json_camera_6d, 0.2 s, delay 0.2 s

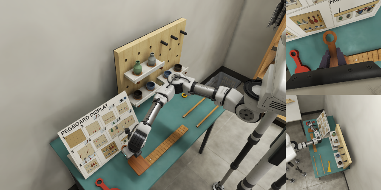R -66 314 1082, -20 54 82, 74 -46 49, 21. Base. Camera 1801, 1 -72 -70
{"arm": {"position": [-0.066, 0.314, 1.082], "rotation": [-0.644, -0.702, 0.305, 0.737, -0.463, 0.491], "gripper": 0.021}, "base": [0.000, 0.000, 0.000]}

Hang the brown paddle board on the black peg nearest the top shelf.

{"arm": {"position": [-0.029, 0.216, 1.099], "rotation": [-0.602, -0.784, 0.153, 0.736, -0.471, 0.486], "gripper": 0.000}, "base": [0.000, 0.000, 0.000]}
